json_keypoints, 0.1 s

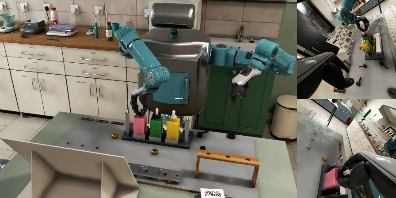R 486 -75 157, 1 2 -100, -58 -81 -2, 28, tips 16 25 124, 24 68 125, 6 69 125. L 465 330 254, 0 0 -100, -71 71 0, 11, tips 15 -28 124, 15 -65 126, 6 -43 74. Base. Camera 1622 247 834, -86 -21 -46, -24 97 0
{"right": {"points": [485.2, -77.1, 276.6, 500.4, -55.3, 157.1, 472.1, -94.5, 156.1], "thumb": [15.7, 25.2, 123.8], "index": [24.1, 68.4, 125.3], "middle": [6.5, 68.8, 124.6]}, "left": {"points": [464.4, 329.8, 374.1, 453.7, 340.6, 254.0, 475.5, 318.8, 254.1], "thumb": [14.9, -28.5, 123.9], "index": [15.4, -65.2, 125.8], "middle": [6.2, -43.4, 74.1]}, "base": [0.0, 0.0, 0.000]}

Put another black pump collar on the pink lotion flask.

{"right": {"points": [485.1, -77.0, 276.7, 500.4, -55.6, 157.2, 472.1, -94.0, 156.2], "thumb": [15.7, 24.2, 123.8], "index": [24.1, 69.4, 125.3], "middle": [6.5, 69.8, 124.6]}, "left": {"points": [464.4, 330.2, 374.1, 453.9, 340.9, 254.1, 475.3, 319.4, 254.1], "thumb": [14.9, -28.6, 123.9], "index": [15.3, -64.9, 125.7], "middle": [6.2, -43.5, 74.2]}}
